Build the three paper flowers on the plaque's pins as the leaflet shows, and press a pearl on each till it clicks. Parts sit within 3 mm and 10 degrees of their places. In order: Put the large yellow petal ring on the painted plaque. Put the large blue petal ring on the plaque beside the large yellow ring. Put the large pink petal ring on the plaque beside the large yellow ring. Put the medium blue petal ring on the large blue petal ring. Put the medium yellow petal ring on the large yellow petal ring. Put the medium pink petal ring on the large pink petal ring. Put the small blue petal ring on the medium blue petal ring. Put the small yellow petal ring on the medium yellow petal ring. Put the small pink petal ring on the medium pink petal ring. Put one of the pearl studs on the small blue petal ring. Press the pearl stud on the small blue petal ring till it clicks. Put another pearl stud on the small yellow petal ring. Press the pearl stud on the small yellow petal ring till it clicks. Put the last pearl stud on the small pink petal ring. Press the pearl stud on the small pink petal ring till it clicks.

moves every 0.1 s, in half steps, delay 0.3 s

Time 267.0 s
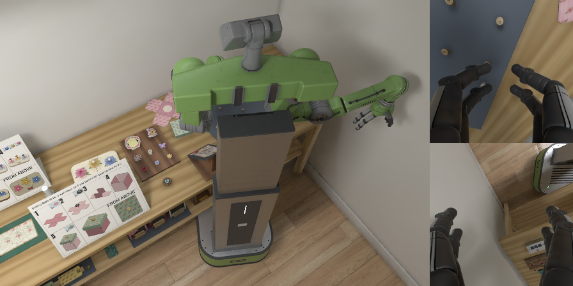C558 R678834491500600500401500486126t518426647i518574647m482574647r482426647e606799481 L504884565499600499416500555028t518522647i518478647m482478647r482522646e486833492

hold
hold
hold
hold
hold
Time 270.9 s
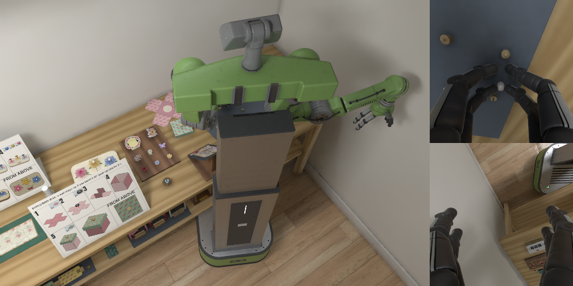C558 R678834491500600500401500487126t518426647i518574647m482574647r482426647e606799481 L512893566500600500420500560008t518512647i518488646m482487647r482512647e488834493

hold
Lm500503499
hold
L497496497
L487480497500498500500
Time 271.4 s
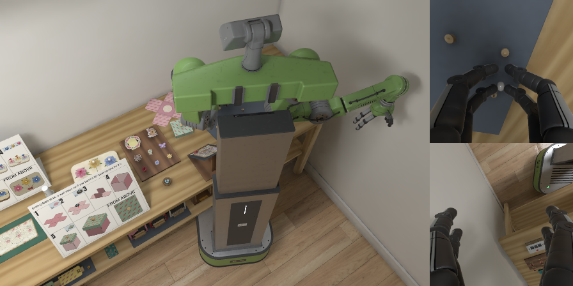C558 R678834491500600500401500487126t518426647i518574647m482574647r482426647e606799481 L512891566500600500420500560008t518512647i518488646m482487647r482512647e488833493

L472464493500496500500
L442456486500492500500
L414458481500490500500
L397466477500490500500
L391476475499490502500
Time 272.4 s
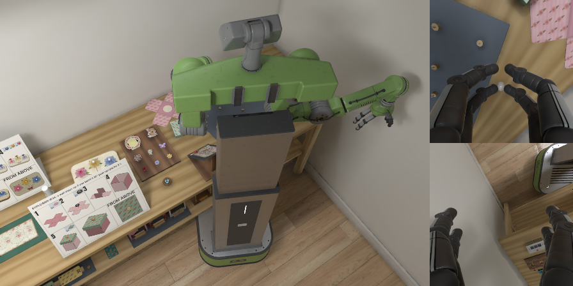C558 R678834491500600500401500487126t518426647i518574647m482574647r482426647e607799481 L478878559501600500413500550008t518512647i518488646m482488647r482512647e478834484

L389496465499490502500
L390498461499490502500r500498499e482504488
L392498458499490502500e482504490
L395498454499490502500e482500490
L395500452500490503500e481496492
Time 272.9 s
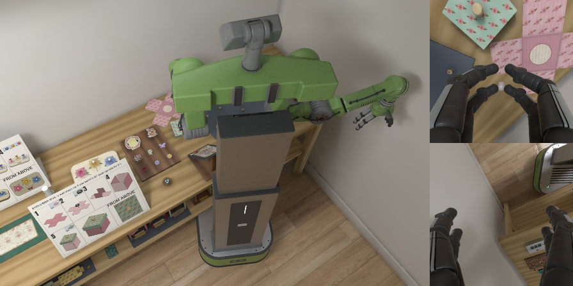C558 R678834491500600500401500487126t518426647i518574647m482574647r482426647e607799481 L450877551501600500409501542008t518512647i518488646m482488647r482513647e473834480

L397502446500490503500m500502498e481498492
L401502441499490502500e479498493
L403500438499490502500e477498496
L406500435499490502500
L410502430499490502500
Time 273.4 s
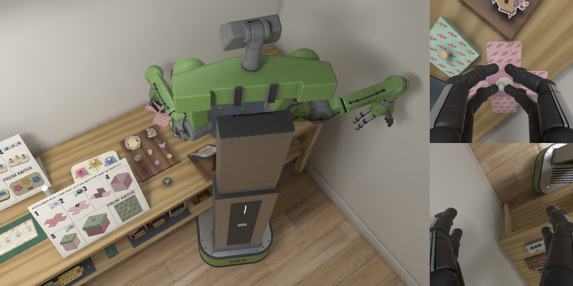C558 R678834491500600500401500487126t518426647i518574647m482574647r482426647e607799481 L423877538501600500406501534008t518512647i518488646m482488646r482513647e467833478

L411502426499490502500r500497499
L414500421499490502500m500502500
L419500420499490502500
L420500418499490502500
L421500417499490502500
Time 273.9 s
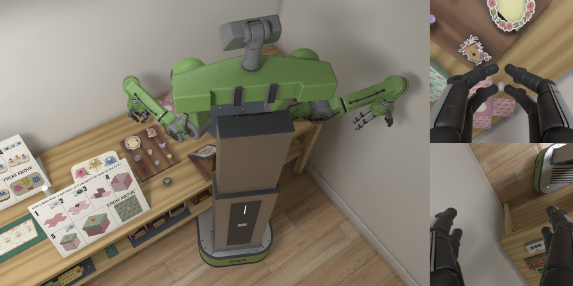C558 R678834491500600500401500487126t518426647i518574647m482574647r482426647e607799481 L400877520501600500403501525008t518512647i518488646m482488646r482512646e460832477

L424500416499490502500
L425500415499490502500
L425500415499490502500
L426500413499490502500
L429500413499490502500m500503499
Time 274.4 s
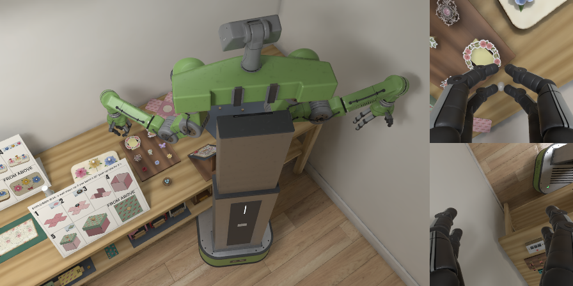C558 R678834491500600500401500487126t518426647i518574647m482574647r482426647e607799481 L379877499501600500401501516008t518512647i518488646m482488647r482512646e450830474

L429502413499490502500
L426502413499490502500
L428502414499490502500
L429504413500490503500
L429506413500490503500
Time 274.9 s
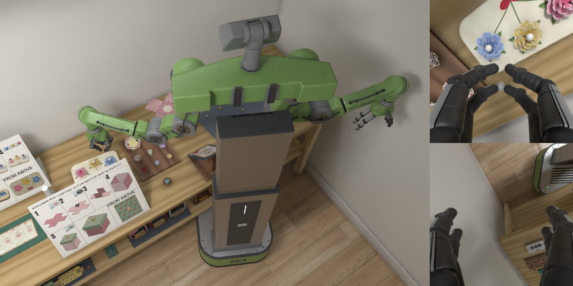C558 R678834491500600500401500487126t518426647i518574647m482574647r482426647e607799481 L360878476501600500400501507008t518512647i518488646m482488647r482512646e435825468

L430508416499488502500
L433510421499490502500
L449514439500492503500
L464518459499494504500
L483514480r500497500
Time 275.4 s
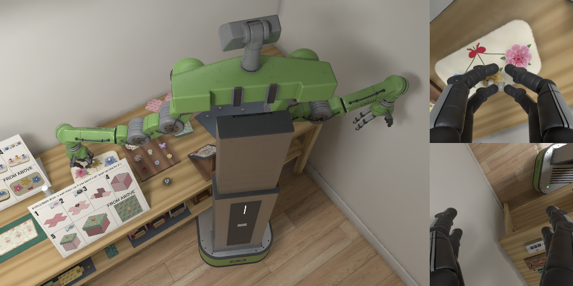C558 R678834491500600500401500487126t518426647i518574647m482574647r482426647e607799481 L341880454502600500400502498008t518512647i518488646m482488647r482512646e417813459

hold
hold
hold
L502498501500500500500
hold
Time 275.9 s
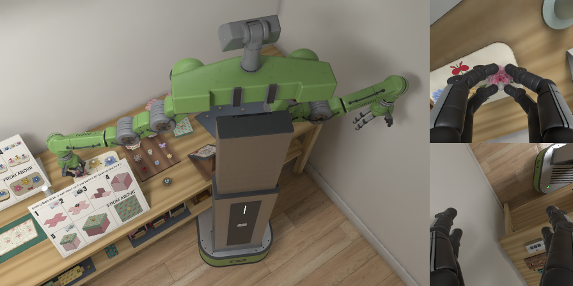C558 R677834491500600500401500487126t518426647i518574647m482574647r482426647e607799481 L336883448500600500400500495008t518512647i518488646m482488647r482512647e412808457

hold
Lr500497498
L502504501
L502516501r500498498
L503518503
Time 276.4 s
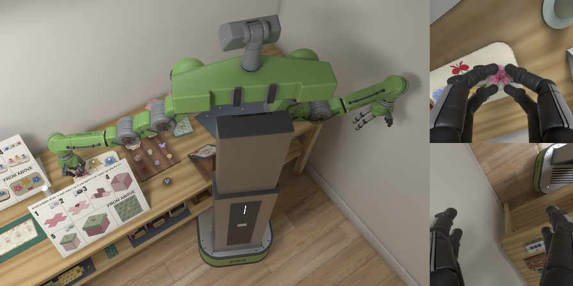C558 R677834491500600500401500487126t518426647i518574647m482574647r482426647e607799481 L336883448500600500400500495008t518512647i518488646m482488647r482512647e412808457

L502510501
L500504500
L500502500
hold
L502500501r500498500
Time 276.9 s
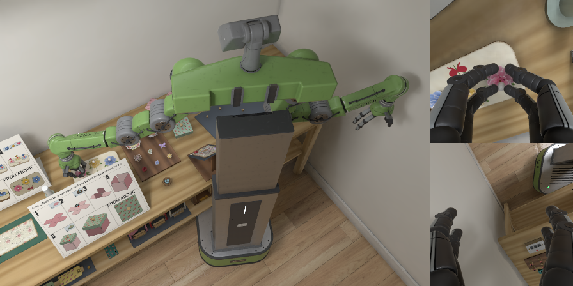C558 R677834491500600500401500487126t518426647i518574647m482574647r482426647e607799481 L336886449500600500400500495008t518512647i518488646m482488647r482512646e411808457

hold
L501500498
L501500498
Lr500497499
hold
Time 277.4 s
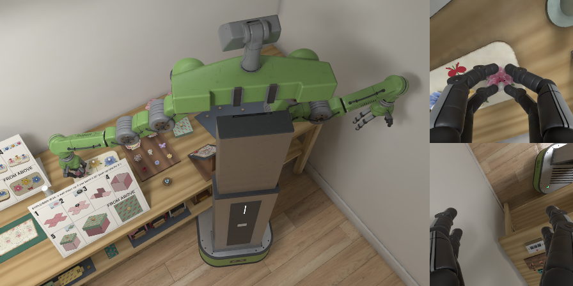C558 R678834491500600500401500487126t518426647i518574647m482574647r482426647e607799481 L336887449500600500400500495008t518512647i518488646m482488647r482513647e411808457

hold
hold
hold
L504498501
hold
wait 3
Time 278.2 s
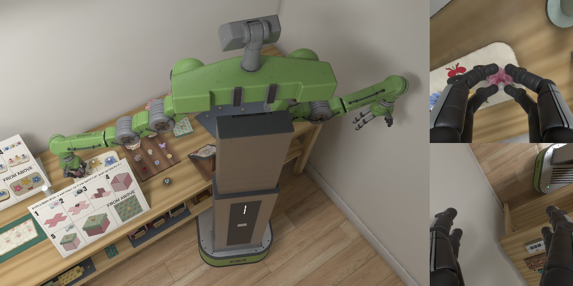C558 R677834491500600500401500487126t518426647i518574647m482574647r482426647e607799481 L337887449500600500400500495008t518512647i518488646m482488647r482512647e412808457

L502502501
hold
L503502500
L501502498
Lr500497499
L500500500
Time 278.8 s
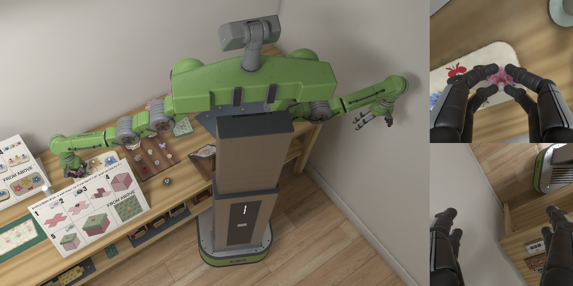C558 R677834491500600500401500487126t518426647i518574647m482574647r482426647e607799481 L337887449500600500400500495008t518512647i518488646m482488647r482512647e412808457

hold
hold
hold
L503500500
hold
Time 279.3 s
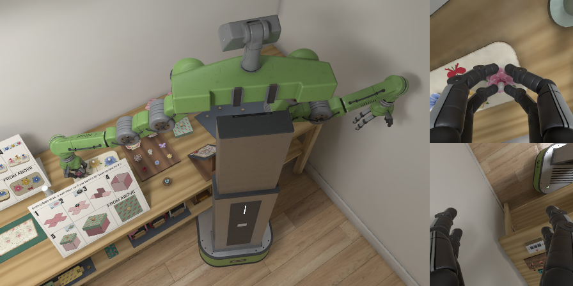C558 R678834491500600500401500487126t518426647i518574647m482574647r482426647e607799481 L337888449500600500400500495008t518512647i518488646m482488647r482512647e411808457

L501500498
hold
hold
hold
Lt500503500i500497500m500499500r500500499
hold
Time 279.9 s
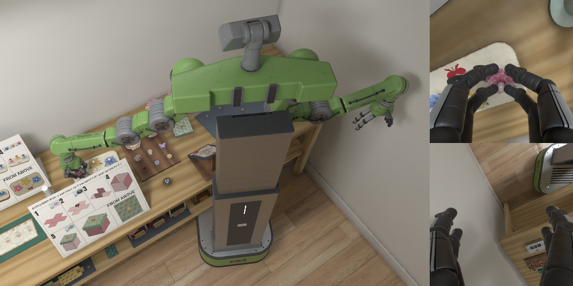C558 R678834491500600500401500487126t518426647i518574647m482574647r482426647e607799481 L337888449500600500400500495008t518512647i518488646m482488647r482512647e411808457

Lm500499500r500501500
Lr500501500
L502496501m500499499r500502500
L502494501m500499500r500502500
L503492500
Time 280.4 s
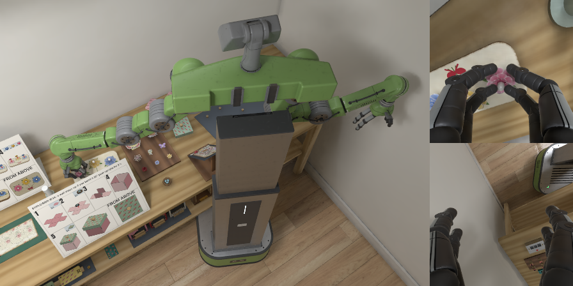C558 R678834491500600500401500487126t518426647i518574647m482574647r482426647e607799481 L337888449500600500400500495013t518515647i518485646m482487647r482513646e411808457

hold
hold
hold
Lt500495500i500505500m500505500r500496500
hold
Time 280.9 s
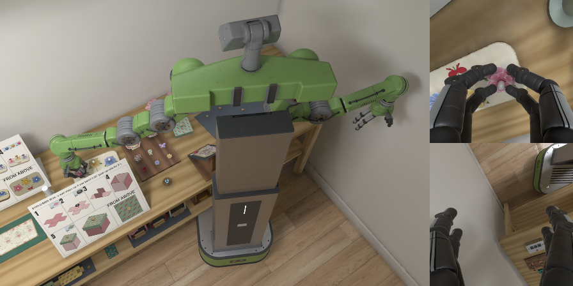C558 R678834491500600500401500487126t518426647i518574647m482574647r482426647e607799481 L337887449500600500400500495014t518515647i518485646m482485647r482515646e412809457

hold
Lt500498499i500503499m500504499r500497499
Lt500494498i500508497m500509496r500492497
Lt500500501i500501500m500501500r500499500
L500500500t500501501i500499501m500499501r500500501
L502504501m500497502
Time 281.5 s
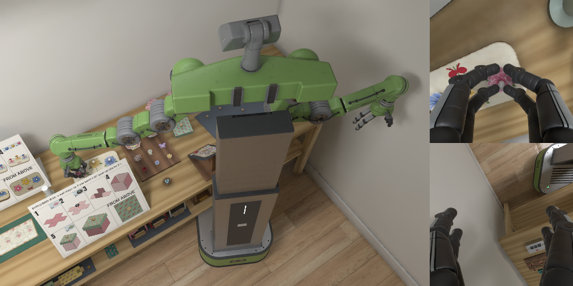C558 R678834491500600500401500487126t518426647i518574647m482574647r482426647e607799481 L337887449500600500400500495001t518509646i518491646m482491646r482510646e412809457

L502506501m500497501
L503506500
hold
R500500500 Lm500497501
hold
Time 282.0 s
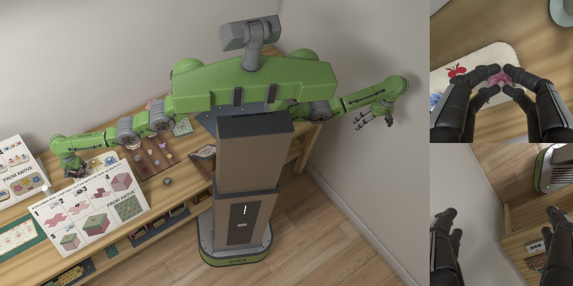C558 R678834491500600500401500487126t518426647i518574647m482574647r482426647e607799481 L337888449500600500400500495003t518510647i518491646m482491646r482510646e412808457

L501498498r500500501
L503490500
L502480501
L502480501m500501500
hold
Lr500500499
hold
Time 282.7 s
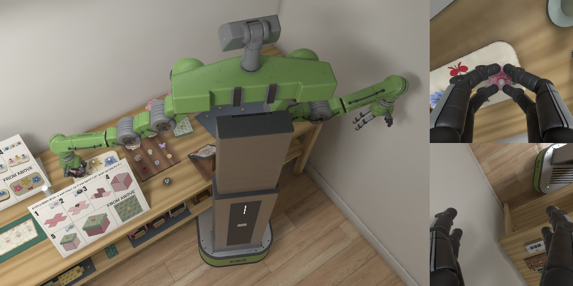C558 R677834491500600500401501487126t518426647i518574647m482574647r482426647e607799481 L337885449500600500400500495003t518510647i518491647m482489647r482510647e413809457

hold
L500480500t500505500i500494500m500496500r500505500
L503456500t500511500i500489500m500490500r500511500
L510430500t500516500i500484500m500485500r500516500
L524418502t500516500i500483500m500483500r500517500
L536412504t500511500
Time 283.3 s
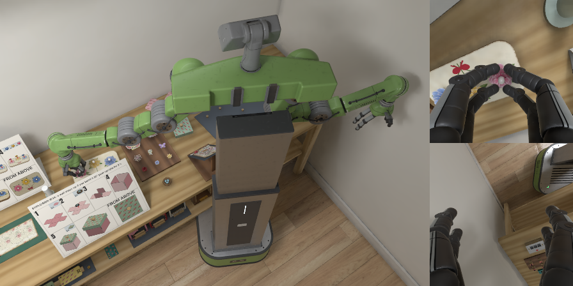C558 R677834491501600500401501487126t518426647i518574647m482574647r482426647e607799481 L337880449500600500400500495012t518514647i518487646m482487647r482513646e413809457

L543416504
L536434504
L526456503
L514478501
hold
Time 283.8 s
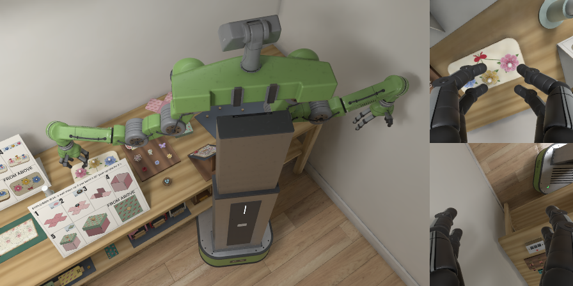C558 R678834491500600500401501487126t518426647i518574647m482574647r482426647e606799481 L345860450499600500400499495044t518530647i518470647m482470647r482530646e421812458

hold
hold
hold
hold
hold
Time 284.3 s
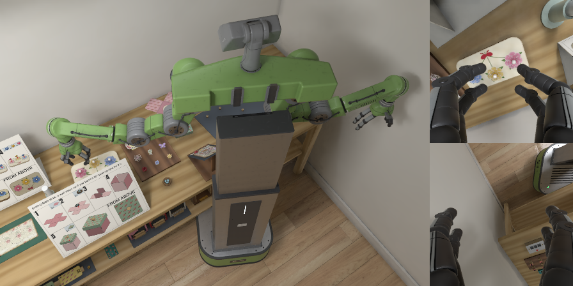C558 R677834491500600500401500487126t518426647i518574647m482574647r482426647e607799481 L347857450500600500400500495045t518530647i518470647m482470647r482530646e421811458

hold
hold
hold
hold
hold
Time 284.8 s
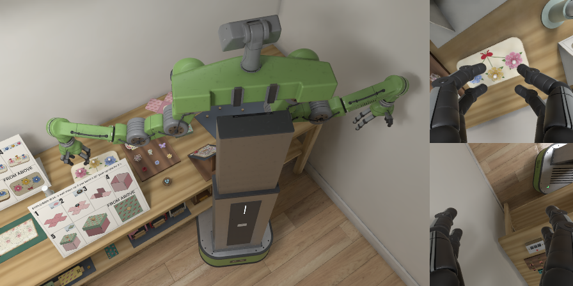C558 R678834491500600500401500487126t518426647i518574647m482574647r482426647e607799481 L347857450500600500400500495045t518530647i518470647m482470647r482530646e421811458

hold
hold
hold
hold
hold
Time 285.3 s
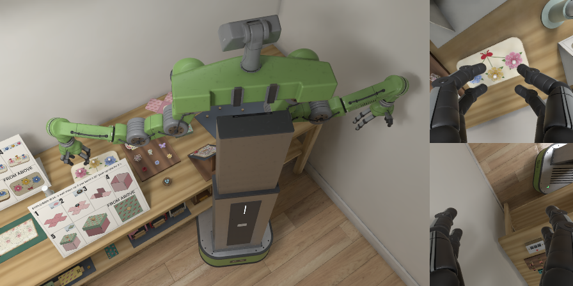C558 R677834491500600500401500487126t518426647i518574647m482574647r482426647e607799481 L347857450500600500400500495045t518530647i518470647m482470647r482530646e421811458

done
